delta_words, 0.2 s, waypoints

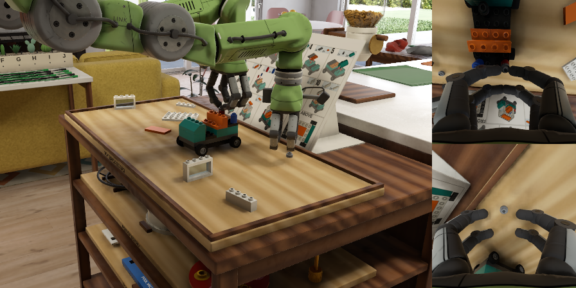R 158 365 1007, 0 100 0, -22 0 -98, 43, tips 19 -33 135, 18 26 130, -18 27 130, -18 -26 130. L 33 308 1128, 0 100 0, -59 0 81, 10, tips 18 14 130, 18 -12 131, -18 -6 130, -18 5 130. Base. Camera 404, 0 34 94, 100 -1 0

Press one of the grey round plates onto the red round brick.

R right 0 tipaway 0 close 18t500507495i500495498m500495498r500505498 L up 1 tipaway 0 open 2t500502500i500499500m500498500r500502500 B500500500
